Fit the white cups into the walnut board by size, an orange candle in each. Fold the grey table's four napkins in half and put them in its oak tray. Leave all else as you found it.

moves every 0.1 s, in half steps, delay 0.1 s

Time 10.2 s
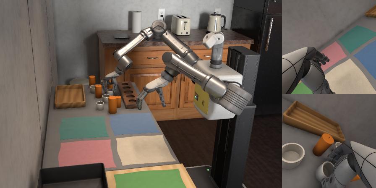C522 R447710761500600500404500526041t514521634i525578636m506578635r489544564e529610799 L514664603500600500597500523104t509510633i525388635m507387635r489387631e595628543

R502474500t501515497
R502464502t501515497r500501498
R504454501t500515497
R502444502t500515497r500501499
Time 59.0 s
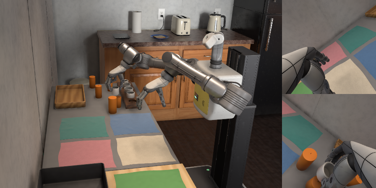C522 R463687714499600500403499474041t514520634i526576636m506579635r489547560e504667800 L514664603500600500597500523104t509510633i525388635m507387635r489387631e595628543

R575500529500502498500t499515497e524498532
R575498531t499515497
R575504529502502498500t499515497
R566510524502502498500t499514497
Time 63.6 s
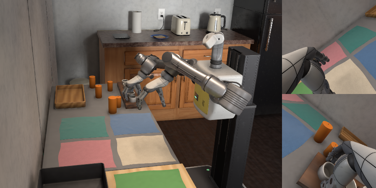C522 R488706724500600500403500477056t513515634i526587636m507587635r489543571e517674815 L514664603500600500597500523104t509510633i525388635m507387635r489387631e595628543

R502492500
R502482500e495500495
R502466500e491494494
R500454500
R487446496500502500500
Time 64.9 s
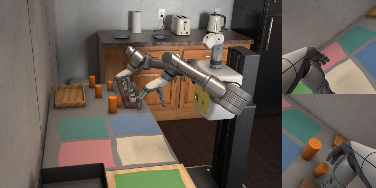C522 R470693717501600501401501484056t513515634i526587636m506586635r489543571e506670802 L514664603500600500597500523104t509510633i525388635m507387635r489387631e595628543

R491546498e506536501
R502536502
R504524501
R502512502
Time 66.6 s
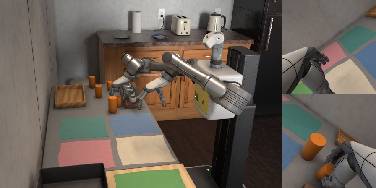C522 R465704715500600500401500486033t514524634i526571636m506574635r489543571e507677802 L514664603500600500597500523104t509510633i525388635m507387635r489387631e595628543

Rt500506499i499497499m500498499
Rt501512497i499495498m500497498r500500497
Rt501517496i499493498m500495498
Rt501515497i499492498r500500497
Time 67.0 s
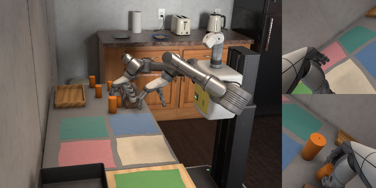C522 R465704715500600500401500486031t514525634i526571636m506573635r489543569e507677802 L514664603500600500597500523104t509510633i525388635m507387635r489387631e595628543

R502498500t501514497i499491498m500493498r500500497
Rt501514497r500500497
Rt501514497r500500497
Rt501514497r500501497
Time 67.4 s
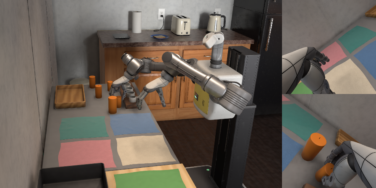C522 R466704715500600500401500486030t515526634i526570636m507573635r489544566e507677802 L514664603500600500597500523104t509510633i525388635m507387635r489387631e595628543

Rt501514497r500501497
R502494502t501514497r500501497
R502484502t501514497
R502468500t500514497r500501498
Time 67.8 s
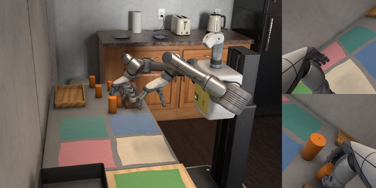C522 R466704715500600500401500486030t515526634i526570636m507573635r489545562e507676802 L514664603500600500597500523104t509510633i525388635m507387635r489387631e595628543

R502452500t500514497
R504436501t500514497r499502499
R507426505t500514497i499492498m500494498
R522434510t500514497
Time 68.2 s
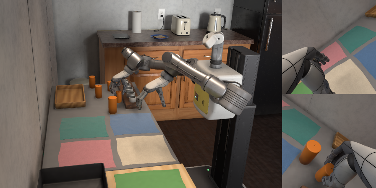C522 R466693715500600500401500486030t514526634i526570636m507573635r489546560e505671801 L514664603500600500597500523104t509510633i525388635m507387635r489387631e595628543

R546456520502498500500t500514497e511452526
R566478526502496500500t500514497 Le498500500
R575490531500496498500t500514497
R571494529500496498500t500514497
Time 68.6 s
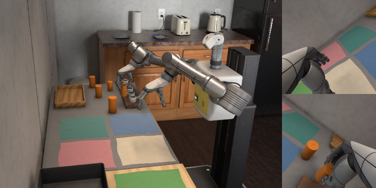C522 R476685719499600500401499484030t514526634i526570636m507573635r488547560e507662805 L514663603500600500597500523104t509510633i525388635m507387635r489387631e595628543

R564504529500496498500t500514497
R546506520t500514497
R527514511500498498500t500514497
R511514502t500514497
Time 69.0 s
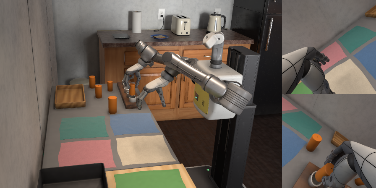C522 R487686724500600500402500482030t514526634i526570636m507573635r488547560e514659812 L514664603500600500597500523104t509510633i525388635m507387635r489387631e595627543

Rt500514497
Rt500514497
Rt500514497
Rt500514497
R500500502t500514497
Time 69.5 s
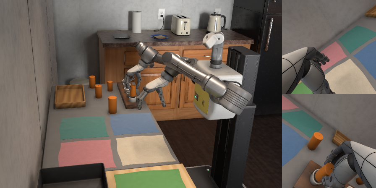C522 R488688724500600500402500482030t515526634i526570636m507573635r488547560e514660813 L514664603500600500597500523104t509510633i525388635m507387635r489387631e595627543

R500502500t500514497
R500504500t500514497e496514499
R500504500t500514497
R500504500t500514497
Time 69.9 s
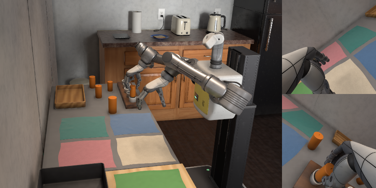C522 R488689724500600500402500482030t514526634i526570636m507573635r488547560e514661813 L514664603500600500597500523104t509510633i525388635m507387635r489387631e595628543

R502504500t500514497
R502508502t500514497
R502512502t500514497
R502516500t500514497
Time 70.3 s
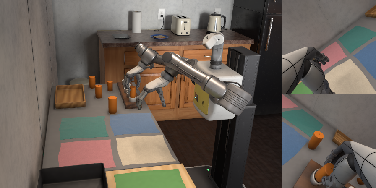C522 R487691724500600500402500482030t515526634i526570636m507573635r488547560e514662813 L514664603500600500597500523104t509510633i525388635m507387635r489387631e595628543

R502520500t500514497
R502520500t500514497
R502520502t500514497
R502518502t500514497
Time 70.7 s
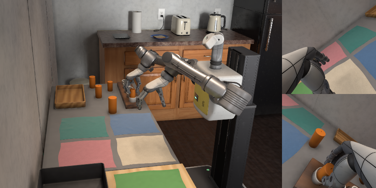C522 R487694724500600500402500482030t515526634i526570636m507573635r488547560e515665813 L514664603500600500597500523104t509510633i525388635m507387635r489387631e595628543

R502518502t500514497
R502516500t500514497
R502510500t500514497
R502504500t500514497
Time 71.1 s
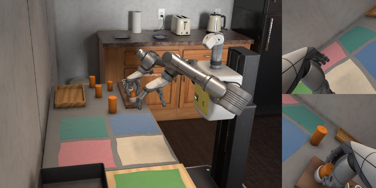C522 R487699724501600500402500482030t515526634i526570636m507573635r488547560e516667814 L514664603500600500597500523104t509510633i525388635m507387635r489387631e595628543

Rt500514497
Rt500514497
Rt500514497
Rt500514497
Rt500507499i499496499m500497499
Rt500501500i500499500m500499500
Rt500499500i500501500m500501500
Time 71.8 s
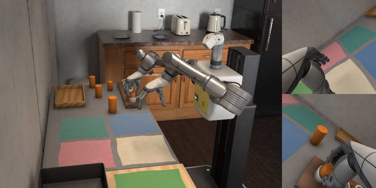C522 R487699724500600500402500482031t514525634i526570636m507573635r488547560e516667814 L514664603500600500597500523104t509510633i525388635m507387635r489387631e595628543

Ri500501500
Ri500501500m500501500
Rt500499500i500502500m500502500
Rt499496500i500505500m500506500
Rt499491500i500511500m500508500r500498505
Ri499512500m500509500r500499505
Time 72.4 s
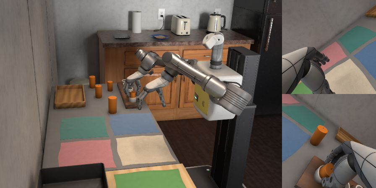C522 R487699724500600500402500482039t514521634i526575636m507578635r488547560e516667814 L514664603500600500597500523104t509510633i525388635m507387635r489387631e595628543

Rt499496500r501499506
Rr501499506
Rt500501500
Rr500498504
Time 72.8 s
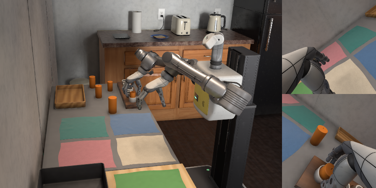C522 R487699724500600500402500482054t513515634i525585636m507585635r489545567e516667814 L514664603500600500597500523104t509510633i525388635m507387635r489387631e595628543

Rr500499502
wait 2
R502494502t500497500i500503500m500503500
R502488502t499495500i500505500m500505500
R502478500
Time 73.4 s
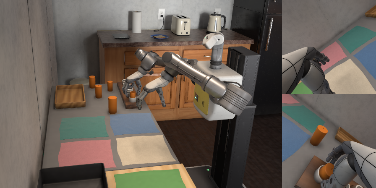C522 R487699724500600500402500482054t513516634i525586636m507586635r489543571e516667814 L514664603500600500597500523104t509510633i525388635m507387635r489387631e595628543

R502470500
R502460500
R498454502
R487450508
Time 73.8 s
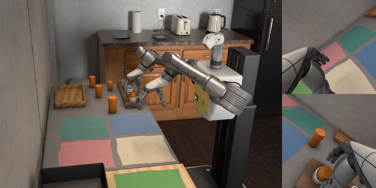C522 R487694724500600500402500482063t512512634i525590636m507590635r489543571e515664813 L514664603500600500597500523104t509510633i525388635m507387635r489387631e595628543

R474452515
R455466523
R440484529500502500500
R431496535
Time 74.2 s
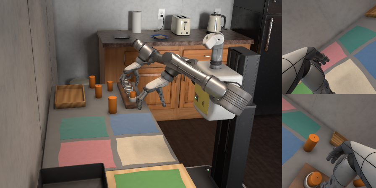C522 R482684726501600500402501482063t512512634i525590636m507590635r489543571e516659814 L514664603500600500597500523104t509510633i525388635m507387635r489387631e595628543

R430498538500502502500
R431498535500502502500
R431500535500502502500
R431500535500502502500
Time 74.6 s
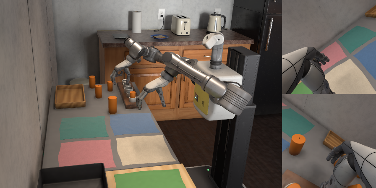C522 R467684734501600500401501483063t512512634i525590636m507590635r489543571e518660817 L514664603500600500597500523104t509510633i525388635m507387635r489387631e595628543

R429500534
R431498533500502502500
R431498533
R431498533500502502500
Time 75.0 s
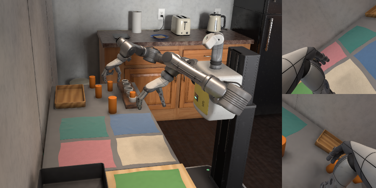C522 R452684741501600500401501484063t512511634i525590636m507590635r489543571e518661816 L514664603500600500597500523104t509510633i525388635m507387635r489387631e595628543

R431500533500502502500
R431502533
R437510532500502502500
R453528523e490528488
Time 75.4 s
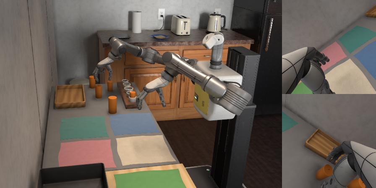C522 R439684747501600500401501485063t512512634i525590636m507590635r489543571e515662814 L514664603500600500597500523104t509510633i525388635m507387635r489387631e595628543

R470546514501502504500e495530493
R487552507e502530500
R498548502
R504538499
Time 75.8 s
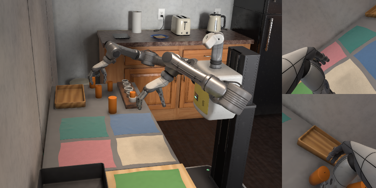C522 R429693752500600500401500486063t512511634i525590636m507590635r489543571e515667813 L514664603500600500597500523104t509510633i525388635m507387635r489387631e595628543

R504532499
R502520500
R502514500
R502506500
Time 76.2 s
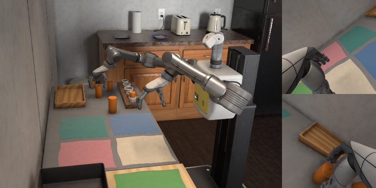C522 R429700752500600501401500486063t512511634i525590636m507590635r489543571e516670814 L514663603500600500597500523104t509510633i525388635m507387635r489387631e595628543

hold
hold
Rt500503500m500498500
Rt501506500i500496500m500495500
hold
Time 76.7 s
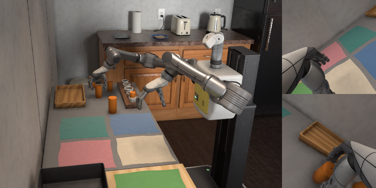C522 R429701752500600500401500486061t512513634i525590636m507589635r489543571e516670814 L514664603500600500597500523104t509510633i525388635m507387635r489387631e595628543

Rt501504500m500495500
Rt501504500i500495500m500495500
Ri500494500m500495500
Rt501504500m500495500
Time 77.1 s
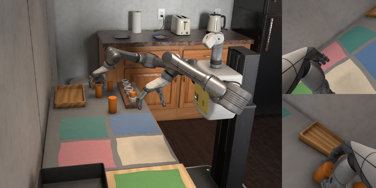C522 R429701752500600500401500486049t513519634i525584636m507583635r489543571e516670814 L514664603500600500597500523104t509510633i525388635m507387635r489387631e595628543

Rt501504500i500493499m500495500
Rt501504500i500493499m500495500
Rt500500499i500494500m500495500
Ri500501500m500499500
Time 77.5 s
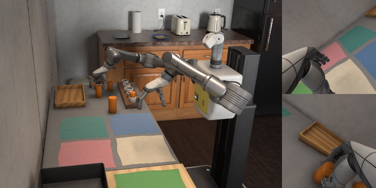C522 R429701752500600500401500486040t514521634i526577635m507578636r489543571e516670814 L514664603500600500597500523104t509510633i525388635m507387635r489387631e595628543

Rt501507499i500499500m500498499
Rt501514499i500496499m500497499r500500497
Rt501516498i499494499m500494498
Rt501514498m500493498r500500497
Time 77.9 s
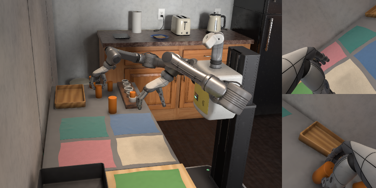C522 R429701752500600500401500486038t514523634i526576635m507577635r489543570e516670814 L514664603500600500597500523104t509510633i525388635m507387635r489387631e595628543

Rt501515497i499492498m500491497r500500497
Rt501515497r500500497
Rt501515497r500500497
Rt501515497r500501497
